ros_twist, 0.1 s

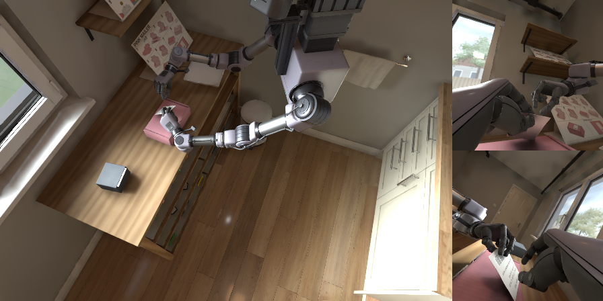R 642 -201 154, 24 56 -80, 52 62 59, 4, tips 15 32 125, 22 60 125, 5 44 74, -11 40 66, -27 37 59. L 617 -123 136, 10 -93 -36, -59 24 -77, 0, tips 15 -41 124, 21 -51 125, 5 -58 124, -12 -43 55, -28 -40 50. Base. Camera 399 761 1286, -4 -47 -88, -99 12 -2

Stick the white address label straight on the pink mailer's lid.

right_twist: {linear: {x: 0.000, y: 0.000, z: 0.000}, angular: {x: 0.00, y: 0.00, z: 0.00}}
right_gripper: {position: 0.005}
right_thumb: {thumb_x: 0.000, thumb_y: 0.000, thumb_z: 0.000}
right_index: {index_x: 0.000, index_y: 0.000, index_z: 0.000}
right_middle: {middle_x: 0.000, middle_y: 0.000, middle_z: 0.000}
right_ring: {ring_x: 0.000, ring_y: 0.000, ring_z: 0.000}
right_little: {little_x: 0.000, little_y: 0.000, little_z: 0.000}
left_twist: {linear: {x: 0.002, y: -0.001, z: 0.013}, angular: {x: -0.11, y: 0.05, z: 0.09}}
left_gripper: {position: 0.000}
left_thumb: {thumb_x: 0.000, thumb_y: 0.000, thumb_z: 0.000}
left_index: {index_x: 0.000, index_y: 0.000, index_z: 0.000}
left_middle: {middle_x: 0.000, middle_y: 0.000, middle_z: 0.000}
left_ring: {ring_x: 0.000, ring_y: 0.000, ring_z: 0.000}
left_little: {little_x: 0.000, little_y: 0.000, little_z: 0.000}
cmd_vel: {linear: {x: 0.000, y: 0.000}, angular: {z: 0.00}}
